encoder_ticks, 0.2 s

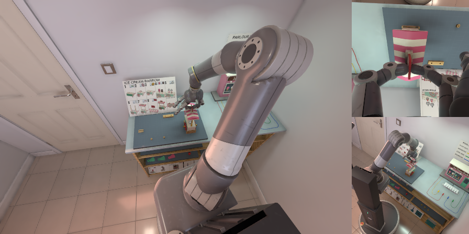R joints 58 24 43 116 -37 52 -92, 517 -182 239, 8 -3 -100, 23 97 -1, 1, tips 0 -15 158, 30 110 168, 0 10 160, -30 111 168. Torso joints 870. Base. Head -21 52. Camera 9 129 882, 58 -23 -78, -36 -93 0
2713,2321,2538,3362,1626,2635,1001,1,0,-15,158,30,110,168,0,10,160,-30,111,168,870,0,0,2048,1805,2636

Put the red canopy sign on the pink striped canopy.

2734,2371,2548,3312,1651,2701,922,0,0,-13,157,30,110,167,0,6,158,-30,110,168,870,0,0,2048,1806,2636
